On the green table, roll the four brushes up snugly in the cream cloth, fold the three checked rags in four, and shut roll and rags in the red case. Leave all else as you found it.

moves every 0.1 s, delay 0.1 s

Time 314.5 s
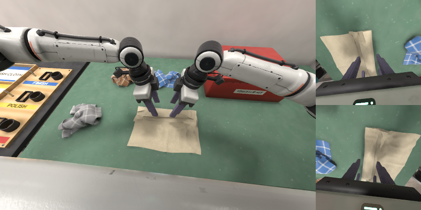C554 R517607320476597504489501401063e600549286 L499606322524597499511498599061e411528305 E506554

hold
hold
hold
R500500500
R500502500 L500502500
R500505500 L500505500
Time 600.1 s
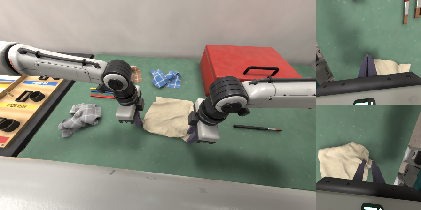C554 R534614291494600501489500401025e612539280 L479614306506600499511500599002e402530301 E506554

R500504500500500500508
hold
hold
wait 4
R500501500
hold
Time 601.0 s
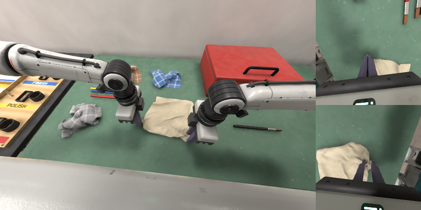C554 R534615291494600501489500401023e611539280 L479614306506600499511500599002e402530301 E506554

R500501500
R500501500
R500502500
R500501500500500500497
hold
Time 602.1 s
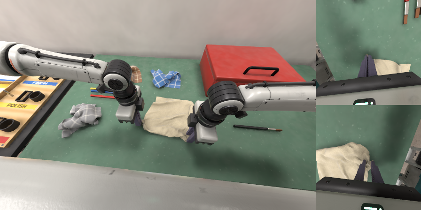C554 R534616291494600501489500401020e611540280 L479614306506600499511500599002e402530301 E506554

R500501500
hold
R500501500500500500496
hold
hold
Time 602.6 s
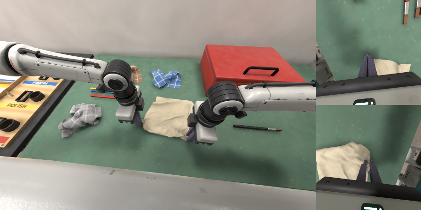C554 R534617291494600501489500401013e611540280 L479614306506600499511500599002e402530301 E506554

R500502500
R500501500500500500497
R500501500
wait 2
R500502500500500500497
hold
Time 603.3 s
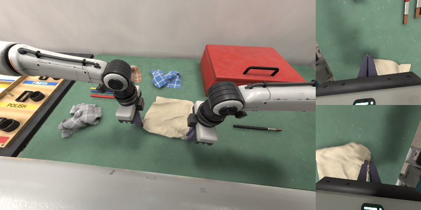C554 R534617291494600501489501401006e611540280 L479614306506600499511500599002e402530301 E506554

R500501500500500500503
hold
R500501499500500500497
R500502499
R500502500499500500497
R500501500
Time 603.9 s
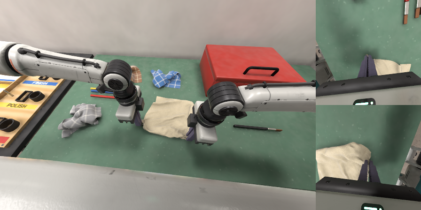C554 R534617291494600501489501401007e611540280 L479614306506600499511500599002e402530301 E506554

hold
R500502499500500500504
R500502499500500500495
hold
hold
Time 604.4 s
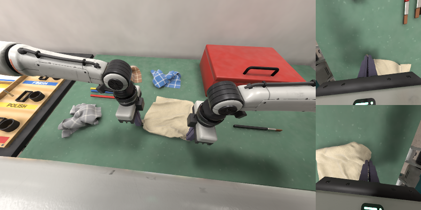C554 R533617291494600501489500401004e611540280 L479614306506600499511500599002e402530301 E506554

hold
hold
R500503500
hold
R500502499
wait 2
R503491504500500501500 L501490499500500499500
R505480510500500503500 L501481499500500497500
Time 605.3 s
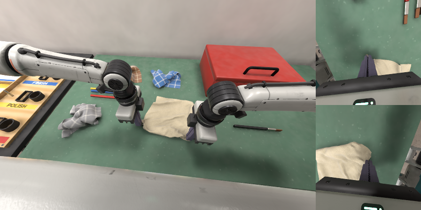C554 R534616291494600501489500401003e611540280 L479614306506600499511500599002e402530301 E506554

R505474512500500504500 L501478498500500496500e489488493
R505474512500500504500 L501479498499500496500
R505474511501500503500 L501478499499500497500
R505474510501500503500 L500477499499501496500
R503473509501500506500 L500475501499500494500
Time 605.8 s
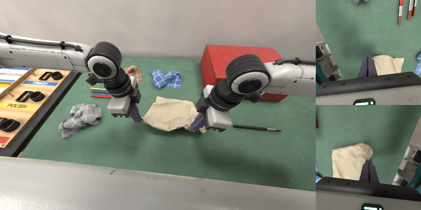C554 R536603297487599502489500401003e617535275 L480602305513599499511500599002e398526298 E506554

R502472507500500509500 L501474503499500491500
R501472507501500510500 L502472505499500490500
R500471506501500510500 L501471506499500490500
R500471506501500510500 L501471506498500490500
R501471506501500510500e510494484 L501471506498500490500
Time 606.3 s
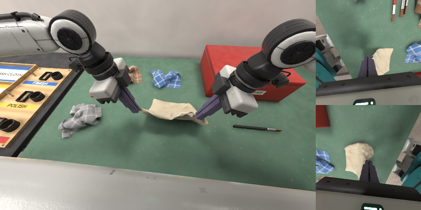C554 R537587301471596503489500401003e623532267 L480586307529596497511499599002e389524290 E506554

R501471506501500510500e510494484 L501471506499500490500
R501471505501500510500 L501471506499500490500
R501471505501500510500 L501471505499500490500e490497488
R500472505501500510500 L500472505499500490500
R500473504501500510500 L500473504499500491500
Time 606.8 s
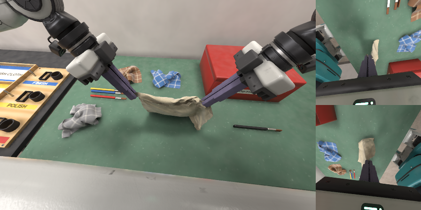C554 R538570304453588505489500401003e628529259 L481570310547588495511499599002e382523283 E506554

R500474504501500509500 L501474503499500491500
R500475503501500509500 L501475503499501491500
R500475502501500509500 L500475503498501491500
R500476502501500509500 L501475502498500491500
R500476502501500509500 L501476502499500491500
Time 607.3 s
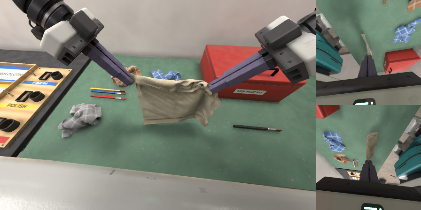C554 R538556305439579507489500401003e631530254 L481555312561579493512500599002e378524279 E506554

R501475503501500509500e503497492 L500476502499500491500e494499492
R501475502501500509500 L500475502499500490500
R500475502501500509500 L500475502499500491500
R500477502501500509500 L500477503499500492500
R500486502 L500486502499500495500
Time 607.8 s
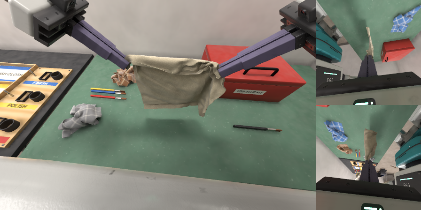C554 R538543307426567509489500401002e632529250 L481542313574567492511499599002e376524276 E506554

R500496501500500502500
L500500500500500499500
hold
hold
hold
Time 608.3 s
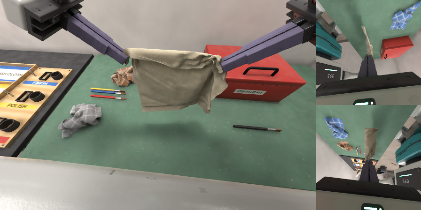C554 R538540307424564509489500401002e633530249 L481540314576564492511500599002e375525275 E506554

hold
hold
hold
hold
hold
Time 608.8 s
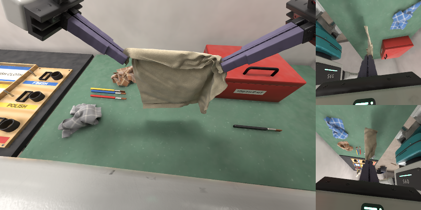C554 R538540307424564509489500401002e633530249 L481540314576564492511500599002e375525275 E506554

hold
hold
hold
hold
hold
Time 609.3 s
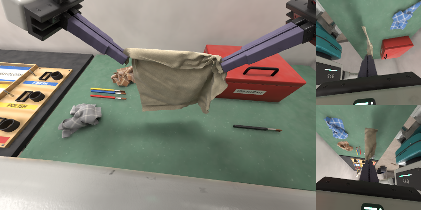C554 R538540307424564509489500401002e633530249 L481540314576564492511500599002e375525275 E506554

hold
hold
hold
R501500499
R502500499 L498500500
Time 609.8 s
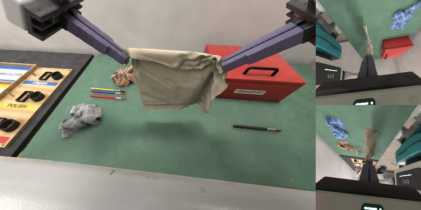C554 R538540307424564509489500401002e633530249 L481540314576564492511500599002e375525275 E506554

R503500500 L497500500
R503499500 L496500500
R504499499 L496500501
R504500499 L496500501
R504500500 L497500500
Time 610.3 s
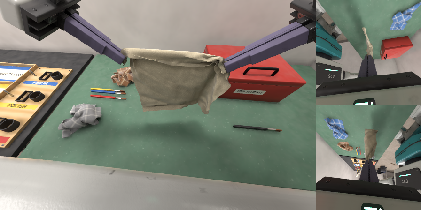C554 R540540307424564509489500401002e633530248 L479540314576564492511500599002e375525274 E506554

R504500500 L497500500
R504500500 L496500500
R504500499 L496500501
R504500499 L496500501
R504500499 L496500501
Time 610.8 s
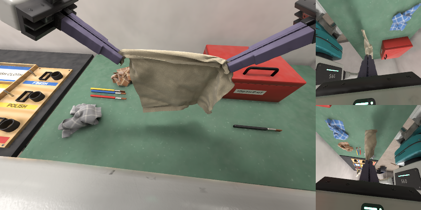C554 R542540306424564509489500401002e633530247 L478540314576564492511500599002e374526273 E506554

R504500499 L495500500
R500500500 L500500500
hold
hold
hold
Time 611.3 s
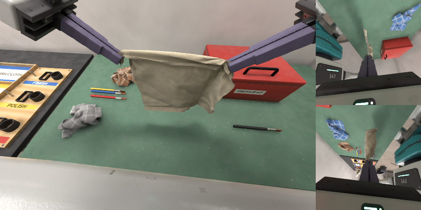C554 R542540306424564509489500401002e634530247 L477540314576564492511500599002e374526273 E506554

hold
hold
hold
hold
hold
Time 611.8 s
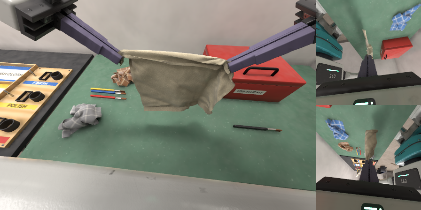C554 R542540306424564509489500401002e634530247 L477540314576564492511500599002e374526273 E506554

hold
hold
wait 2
R499508487 L498508487
R497516475 L497516474
R496518469 L496518469
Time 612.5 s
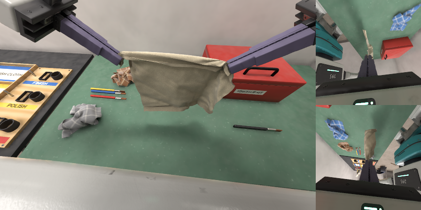C555 R541542304424564509489500401002e634530245 L477541312576564491511500599002e373526271 E506554

R497519469 L497519470
R497521472 L497521472
R497522475 L497523475
R498526480499499497500 L498526480500500503500
R499530487499500494500 L498529486500500506500
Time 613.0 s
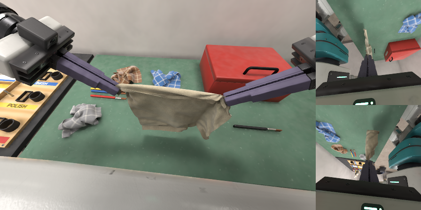C554 R539552289424564509488500401002e637533229 L476552297576564492511499599002e367531259 E506554

R500531494499500493500 L499531493500501507500
R500530499499500493500 L500530499500501507500
R501527505499500493500 L500527505501500508500
R502523510499500492500 L501524511501499508500
R502521515499500492500 L502521516501500508500e509497521
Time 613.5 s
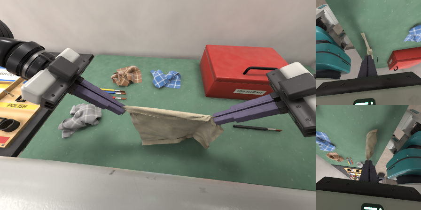C554 R539568287432573508489500401002e637534230 L475568294568573492512500599002e367532260 E506554

R502520518499500492500e496502526 L502519518501500508500
R502519520499500492500e495501526 L502519520502500508500
R503520522500500492500e492501528 L502521521502500508500
R503524524499501490500 L502523524501500509500
R503525526499501489500 L503525527501499511500
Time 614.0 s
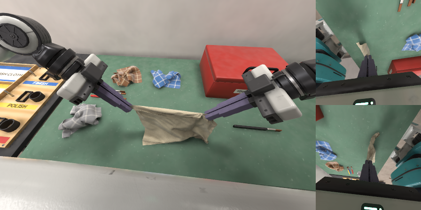C554 R540580297444582506489499401002e634536244 L477580304556583493512500599002e373531273 E506554

R503526528499500488500 L503527529502499512500
R504527530499500488500 L503528529502500512500
R504527530500500487500 L503527529502500512500
R504526528500500487500 L503526529502500512500
R503523527500501489500 L503523527503500511500
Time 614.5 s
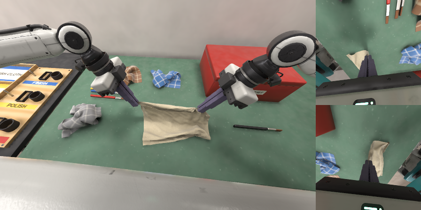C554 R542594312463593503489499401002e626538263 L478594319537593495512501599002e386532289 E506554

R503521527499501491500 L503522526502500510500
R503520525499500491500 L503520525502500509500
R503519524500500491500 L503519524502500509500e525500516
R503518522500500490500 L502517522502499509500e526499515
R502516520500500491500 L502515520502500509500e525500513
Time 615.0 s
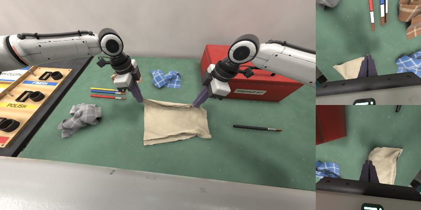C555 R544607326481598501489499401002e614540277 L480607333518598497512501599002e401533300 E506554

R502513516500500493500 L502513516501500506500e519502509
R502510512500500496500 L501510512501500504500e514500506
R501507508500500497500 L501508508501500503500e511502505
R500506506500500497500 L501506506501500503500e509502504
R500504504 L501504503
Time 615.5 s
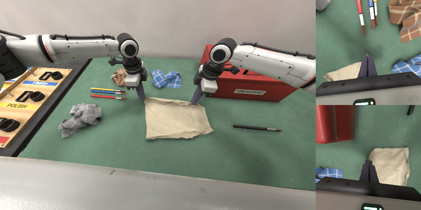C554 R545613334493600500489499401002e606541284 L481613342507600499512500599002e411534305 E506554

R500502501500500499500 L500501501
R500500499
hold
L500500500
R500500500500500500510 L500500500500500501510
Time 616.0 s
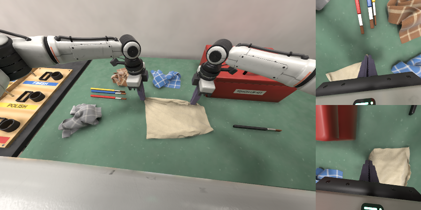C554 R545614335495600500489500401002e604542285 L481614342506600499511500599002e413534306 E506554

R500499500
R500498500500500500522 L500499500500500500522
R500496499 L499497500
R500494498 L498495500
R501489497 L497490499
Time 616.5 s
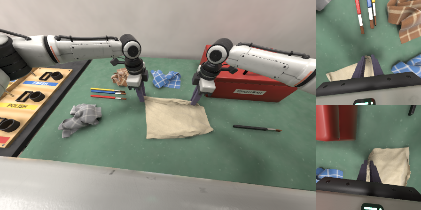C554 R545614335495600500489500401022e604541285 L481614342505600499511500599024e413534306 E506554

R502484496 L496486498
R503483493 L497485494
R504484490500499500500e509489494 L499486489500500500503
R506488486500496500500 L502490481500499501500
R507493482500493500500 L506493474500497501500
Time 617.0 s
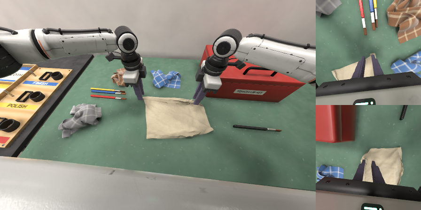C554 R546606332495600501489500401024e607537283 L479607340505600500511500599024e410531305 E506554

R508498479500491500500 L510497468499497500500e496494498
R509501477500491500500 L511499464499497500500e498495499
R509502476499491500500 L511500462e500497500
R509501476499491500500 L511500461499498500500e503499501
R509501476499491500500 L511501462499497500500e506498502
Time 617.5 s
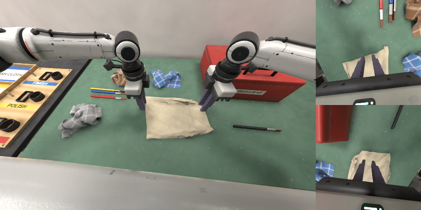C554 R551604320495600501505501400024e615536276 L484605322505600500507500600027e409528304 E506554

R509501476500491500500 L512501463500497500500
R508503478500491500500 L511501465500497500500
R508505480499491500500 L509503468
R507507484 L507507474499499500500
R505510488 L505510479
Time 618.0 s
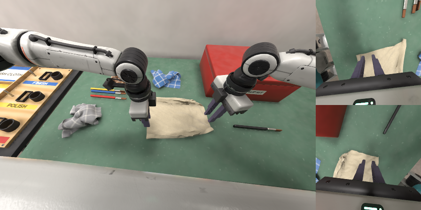C554 R555605308495600499522501402024e622537268 L490606303505600501501499600027e412528306 E506554

R504512491 L503511484
R503513493 L501512489
R502512495 L500512493
R501511497 L500512496
R501510499 L501510499
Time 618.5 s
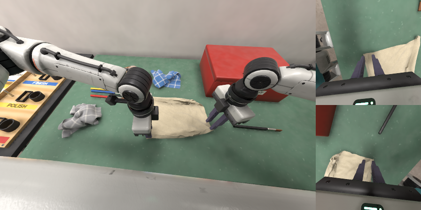C554 R557612303495600499523500403024e625539264 L492612295504600500501500600027e415531307 E506554

R501509500 L501509500
R500506500 L500506500
hold
hold
hold
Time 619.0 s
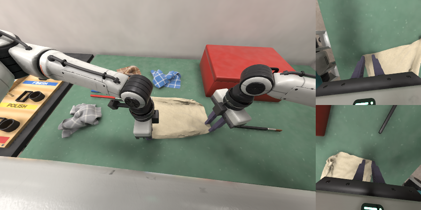C554 R558615303495600499523500403024e625541264 L492615294505600500501500600027e416534307 E506554

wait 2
L500502500
R500501500 L500503500
L500504500
R500502500 L500503500
L500503500500500500497
R500501500500500500497 L500503500500500500493
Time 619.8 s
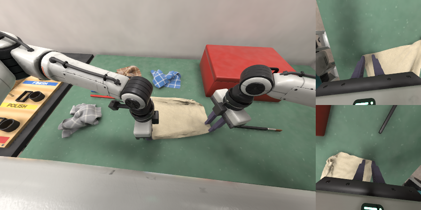C554 R558616303495600499523500403025e625541264 L492617294505600500501500600027e416534307 E506554

hold
R500501500 L500502500
L500502500
R500501500
hold
